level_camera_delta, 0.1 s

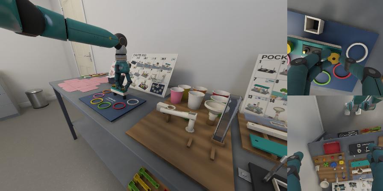R 358 -100 -208, 0 100 0, -70 0 72, 126, tips 0 -75 146, 12 74 147, -12 74 147. L -116 186 528, 0 100 0, 88 0 -47, 13, tips 0 15 144, 12 -16 146, -12 -13 146. Base. Head 46 24. Camera 270, 0 41 91, 100 0 0

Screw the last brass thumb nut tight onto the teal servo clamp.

R500500500i500500500m500500500 L500500500500496500487t500470483i500524488m500524489 B500500500
